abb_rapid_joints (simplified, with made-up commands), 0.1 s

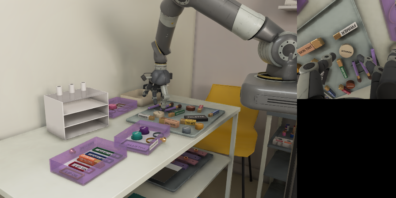R joints -25 56 -54 107 44 58 -33, 572 -156 75, 2 -2 -100, 73 -68 3, 63, tips 0 -44 176, 30 124 157, 0 42 178, -30 125 157. Torso joints 776. Base. Camera 91 1086 460, 38 -88 -26, -92 -40 1
MoveAbsJ [-24.6,55.7,-54.4,106.7,44.2,58.3,-33.1], v10, fine, tool0;
g_MoveTo 63.4;
Set_thumb [0.0,-44.3,175.7];
Set_index [30.3,124.4,157.4];
Set_middle [0.0,42.4,177.9];
Set_ring [-30.3,124.9,156.6];
Set_torso [775.7];
Set_base [0.0,0.0,0.0];

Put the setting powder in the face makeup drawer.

MoveAbsJ [-23.8,57.4,-52.9,106.4,46.4,56.9,-32.8], v80, fine, tool0;
g_MoveTo 64.1;
Set_thumb [0.0,-44.5,175.7];
Set_index [30.3,123.7,157.5];
Set_middle [0.0,43.0,177.9];
Set_ring [-30.3,125.6,156.3];
Set_base [-0.1,0.0,0.0];
